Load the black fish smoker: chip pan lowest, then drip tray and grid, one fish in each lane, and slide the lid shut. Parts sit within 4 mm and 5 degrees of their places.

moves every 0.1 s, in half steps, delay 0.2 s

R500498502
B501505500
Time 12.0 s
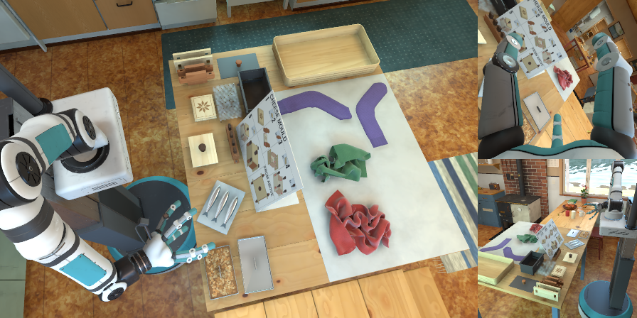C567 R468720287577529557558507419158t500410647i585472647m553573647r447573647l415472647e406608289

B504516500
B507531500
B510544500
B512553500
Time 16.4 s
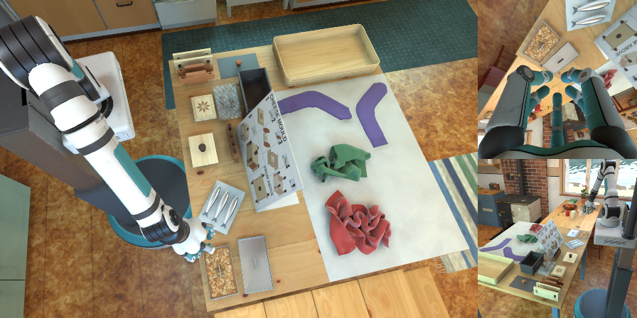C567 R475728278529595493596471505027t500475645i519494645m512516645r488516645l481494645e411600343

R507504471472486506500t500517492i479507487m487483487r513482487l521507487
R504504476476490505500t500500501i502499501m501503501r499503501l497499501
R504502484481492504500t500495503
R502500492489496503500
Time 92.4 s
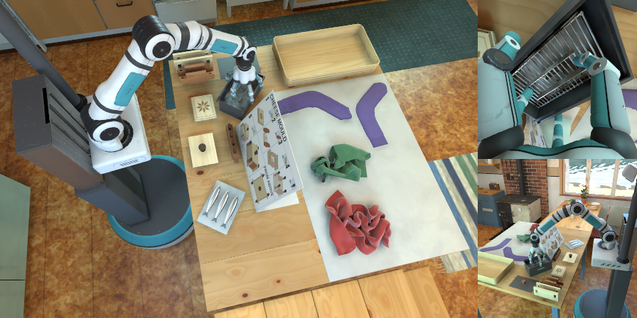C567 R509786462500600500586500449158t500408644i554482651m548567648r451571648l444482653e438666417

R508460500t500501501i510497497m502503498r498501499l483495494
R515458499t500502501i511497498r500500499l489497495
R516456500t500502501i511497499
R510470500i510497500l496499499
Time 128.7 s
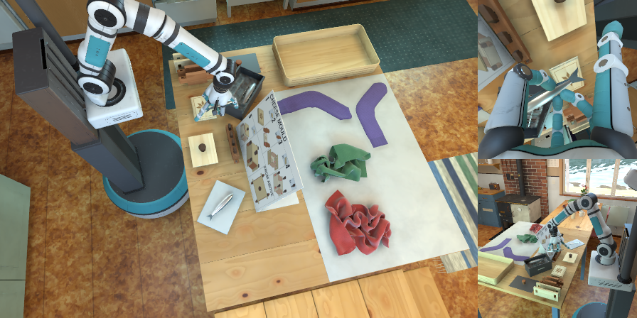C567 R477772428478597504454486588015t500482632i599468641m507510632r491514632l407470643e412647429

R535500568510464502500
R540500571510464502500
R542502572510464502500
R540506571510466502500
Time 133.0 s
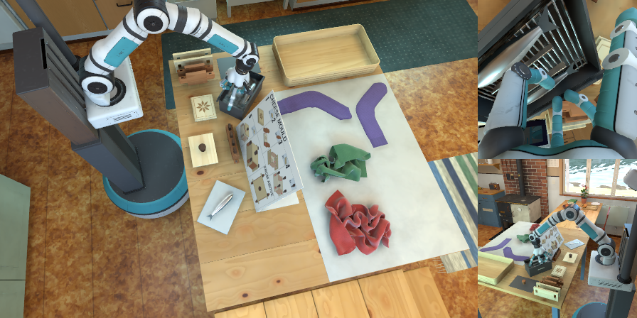C567 R495787461471596502413473542024t500479632i610464632m512516632r488516632l392465633e433665443

R490444489493534494500t500497500i503499497m502503500r498503500l499500499
R483464486492556490500
R481480483489566487500l498499498
R479488483489566487500
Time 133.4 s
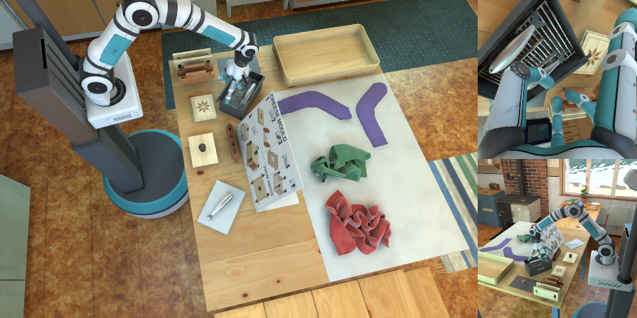C567 R494774460474596503418476553028t500477632i609465632m513518632r487518632l389464631e427658442

R479494483488566489500
R481498483488568489500l499500499
R481498483489568487500i503499497
R481498483487566487500
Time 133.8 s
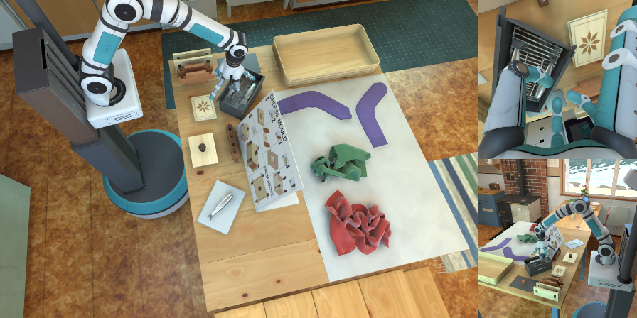C567 R491772457485599505452488587031t500476632i611464631m514519632r486519632l388463629e418651439

R480498479489566487500
R481498475489566487500l498499498
R481498467491568487500i502499498
R481498460491568487500
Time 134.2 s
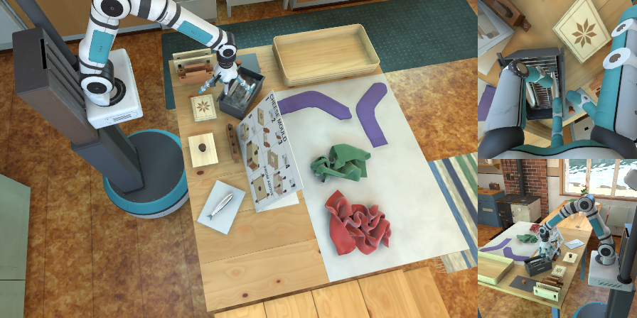C567 R487772453496600501499499600032t500476632i612464630m514519632r486519632l389464631e410647438

R481498450491568486500l499500499
R481498442493568486500i500500499
R480498427495568486500
R479498415497566485500
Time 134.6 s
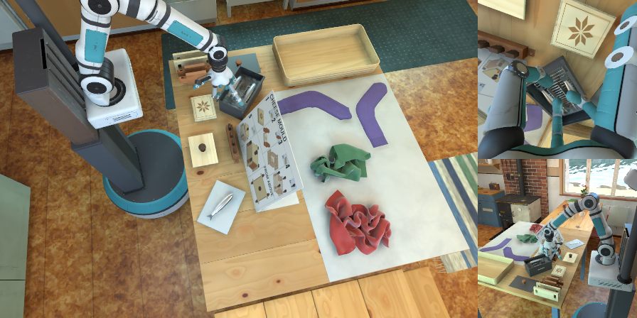C567 R484772445505600494548503588032t500476632i613463629m514519632r486519632l387463629e404644436

R481500401498562483500i503499497
R481498392500558484500i504499496
R484498387502552484500i504499496
R486498388502546484500i502499498
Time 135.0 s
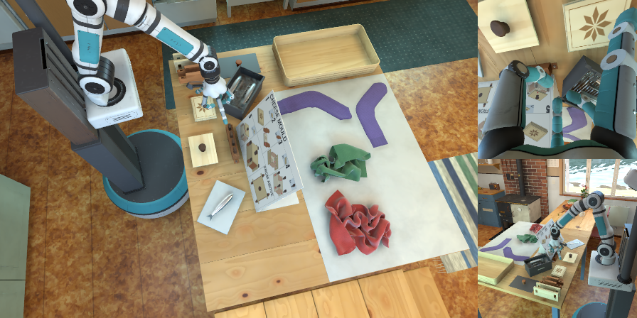C567 R480772427511599488583497555032t500476632i609464632m514519632r486519632l389464631e398641432

R486498386504542484500
R486498386503538486500
R486498386503538486500i503499497
R488500388501538486500
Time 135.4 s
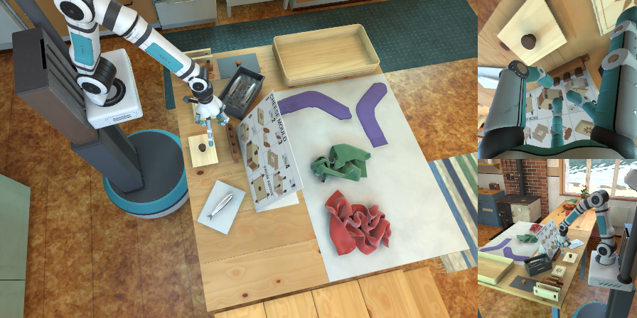C567 R477772403518597485596486522032t500476632i610464632m514519632r486519632l389464631e394640426

R488500388502538484500
R488498388504538484500
R488498388503538486500
R488500388503538486500
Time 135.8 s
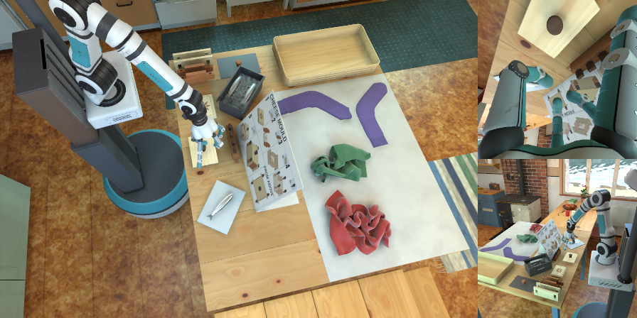C567 R475772379524596482597475494032t500476632i611464631m514519632r486519632l389464631e394641420

R488498388504540484500
R486498388504540484500
R487500392501538486500
R489506401501534488500
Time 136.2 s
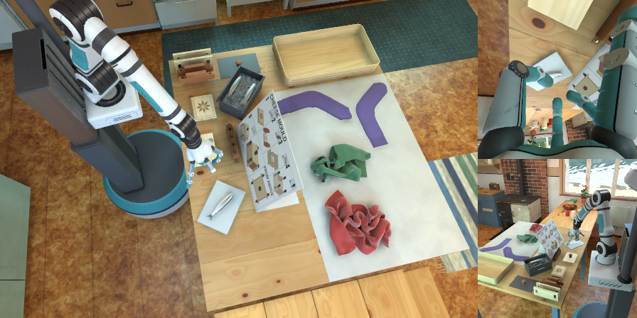C567 R473772355528594479588466466032t500476632i611464631m514519632r486519632l389464631e395643411

R492512422500526490500
R492518447502518492500
R496512474501510496500
hold
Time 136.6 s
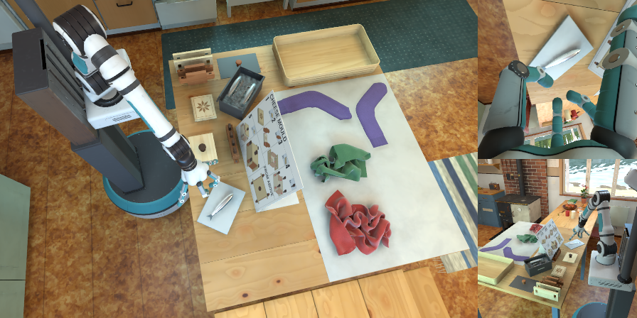C567 R471773334531591474573459445032t500476632i611464631m514519632r486519632l389464631e398646402

R500498502
hold
hold
hold
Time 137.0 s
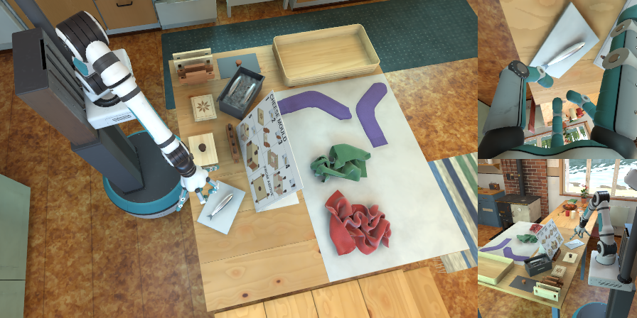C567 R471775331531591473570458442032t500476632i611464631m514519632r486519632l389464631e399647400

hold
R499500504
hold
R499498504
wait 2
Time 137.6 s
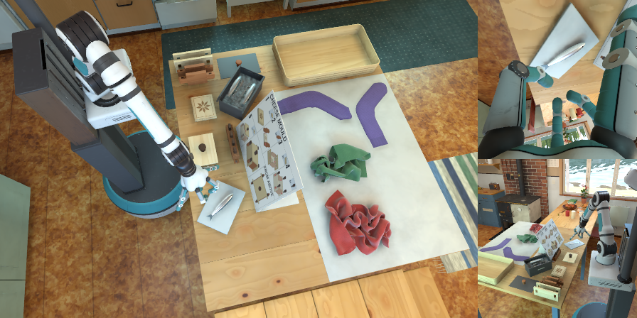C567 R471775331531591473570458442032t500476632i611464631m514519632r486519632l389464631e399647400

R503510495505502505500
R512522486510502511500
R522534478515504516500
R527542474520506521500
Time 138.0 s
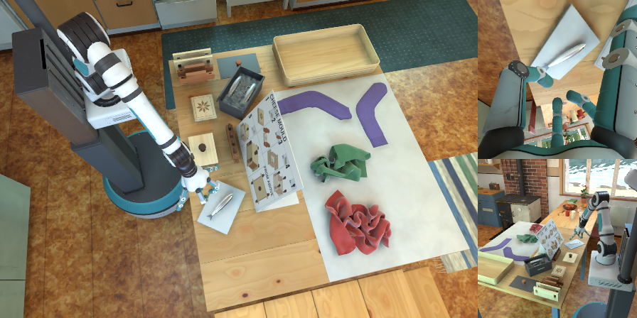C567 R471776330529592475571462440032t500476632i611464631m514519632r486519632l389464631e400648399

R527548472523506524500
R527552472523504524500
R525556473522504522500
R522560477518504519500
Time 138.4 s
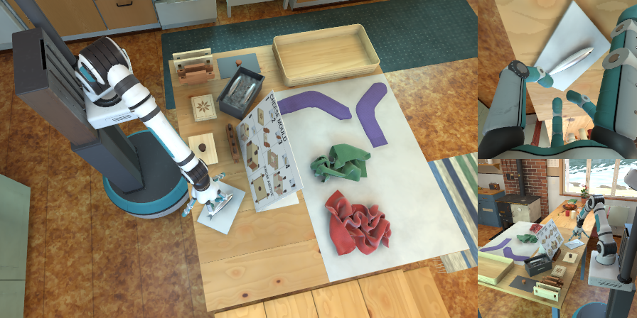C567 R476786325513598488573483434032t500476632i611464631m514519632r486519632l389464631e411658390

R514562485511504513500
R508560494505502505500
R502550499
R498538500
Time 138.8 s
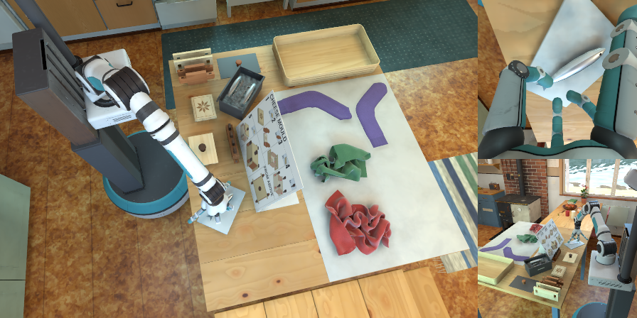C567 R480800321500600500572500431032t500476632i611464631m514519632r486519632l389464631e421674379

R498528501500500500500
R498518501
R498510501
hold
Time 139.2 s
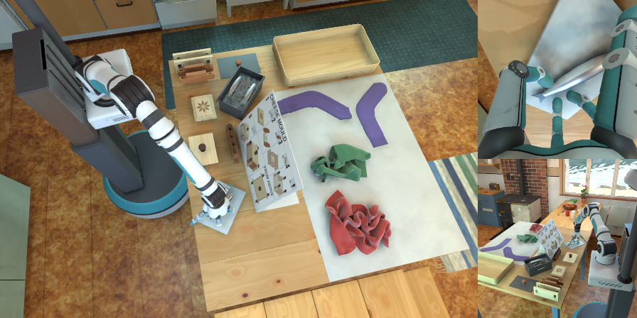C567 R481808321500600500572500431032t500476632i611464631m514519632r486519632l389464631e424681377

hold
Rt500501500m499499500r501499500
Rt500505500m498496500r503496500
hold
Rt500504500m498496500r503496500
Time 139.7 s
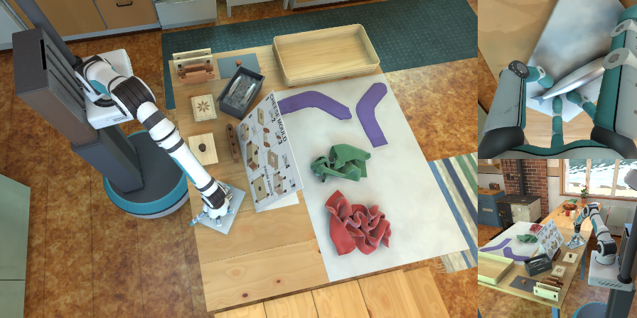C567 R480809321500600500572500431031t500476632i611464631m513519632r486519632l389464631e424681376

Rt500504500m497496500r503496500
Rt500499500m500501500r503496500
Rt500499500m500501500r503496500
Rr503496500
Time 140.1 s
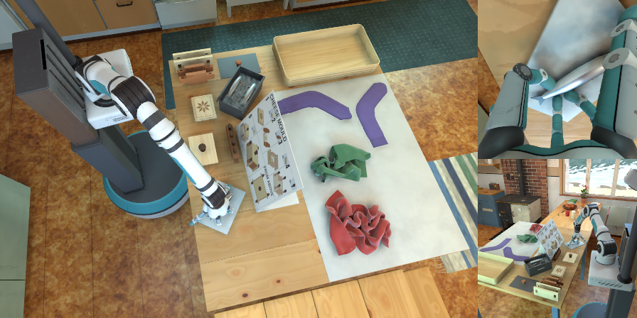C567 R481809321500600500572500431020t500482633i611464631m511515633r490514633l389464631e424681376

Rr503496500
Rr503496500
Rt500502499i502500498m499499499r500499499
Rt500503498i499500501m499498499r500499498l501500501
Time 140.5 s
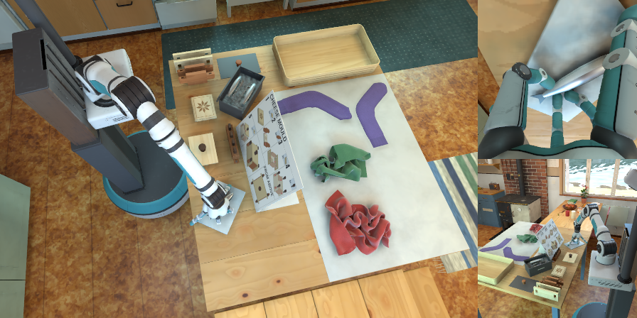C567 R480809321500600500572500431019t500480633i611464631m511516633r493510633l389464631e424681376

Ri498501502r500500498l503501502
Rt500502499i497501502l503501503
Rt500501500i498501502l503501502
Ri498501501l505501504
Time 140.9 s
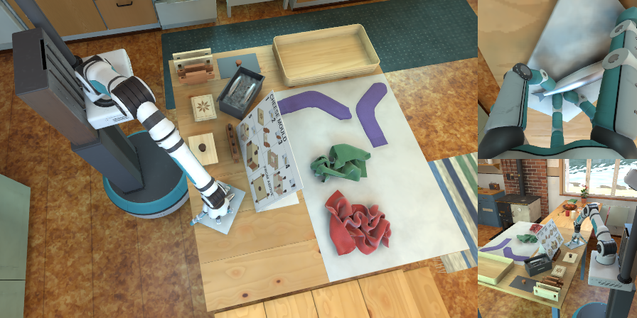C567 R480809321500600500572500431016t500482631i609464632m511515632r493510632l391465633e424681376

Ri496501503r500499499l504501503
R500496500i497501502m499499499l505502503
R500488500i495502504r501498499l503501502
R498478501i495502504l504502503
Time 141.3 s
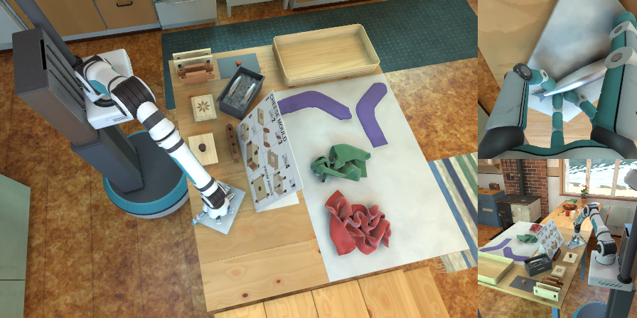C567 R481809321500600500572500431016t500482631i606466635m510515632r493510632l395466636e424681376

R498470501i495502503l503501502
R498464501t500502499i497501502m500499500r500499500l504501502
R498450501i498500501m500498500l503501502
R498430501i498500501
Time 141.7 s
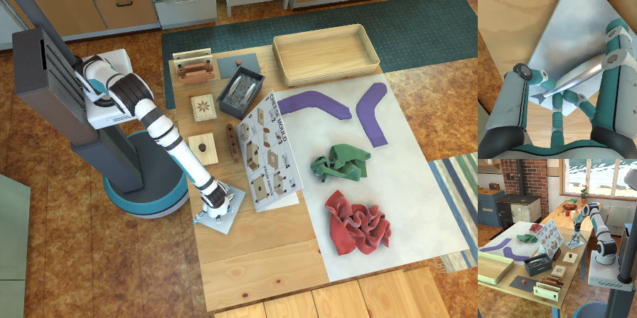C567 R481804321500600500572500431015t500482632i600468639m510514631r494509631l400468639e423679377

R498408501r501498499l501500501
R499396506i497501502m499499500l502501501
R499398522500498500500t500502499
R499412545500496500500i497501502m499499499l503501501
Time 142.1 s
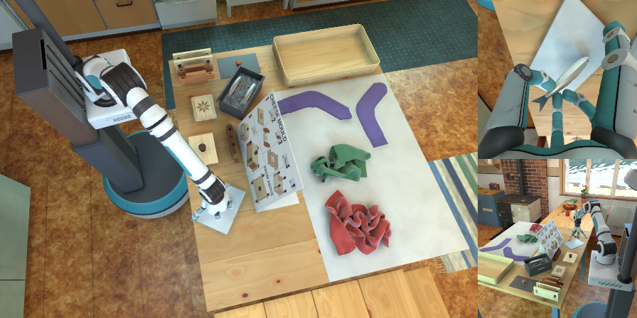C567 R481788321500600500572500431013t500483632i598468640m510513631r493509632l402468640e420672381

R500444576500494500500l502501501
R503476599502494500500i497501501r501497498l502500501
R502494610502492500500t500502499i498501501
R502498612500492500500l501500501
